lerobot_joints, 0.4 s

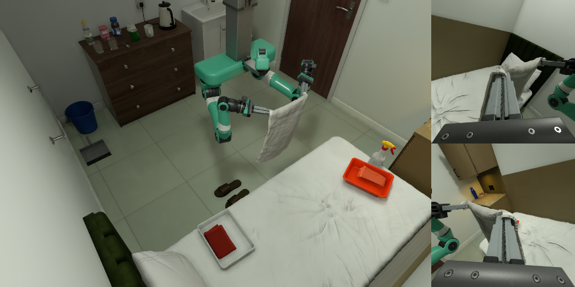R joints 21 65 121 -108 102 31, 431 -121 1143, 63 76 -17, 65 -64 -41, 3. L joints 20 65 121 -108 102 31, 432 120 1142, 63 -76 -18, -65 -64 41, 3. Torso joints 48. Base. Camera 1166 -941 2087, -56 37 -74, 57 82 -2
{"right_j1.pos": 20.9, "right_j2.pos": 65.3, "right_j3.pos": 120.9, "right_j4.pos": -107.8, "right_j5.pos": 101.8, "right_j6.pos": 30.8, "right_grip.pos": 3, "left_j1.pos": 20.3, "left_j2.pos": 65.4, "left_j3.pos": 120.6, "left_j4.pos": -108.3, "left_j5.pos": 102.1, "left_j6.pos": 30.6, "left_grip.pos": 3, "t1.pos": 47.8, "forward.pos": 0.0, "left.pos": 0.0, "turn_left.pos": 0.0}

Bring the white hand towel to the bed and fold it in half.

{"right_j1.pos": 20.8, "right_j2.pos": 65.2, "right_j3.pos": 120.9, "right_j4.pos": -107.8, "right_j5.pos": 101.6, "right_j6.pos": 30.7, "right_grip.pos": 0, "left_j1.pos": 20.4, "left_j2.pos": 65.5, "left_j3.pos": 120.6, "left_j4.pos": -108.4, "left_j5.pos": 102.2, "left_j6.pos": 30.7, "left_grip.pos": 0, "t1.pos": 47.8, "forward.pos": 0.2, "left.pos": 1.1, "turn_left.pos": 0.4}
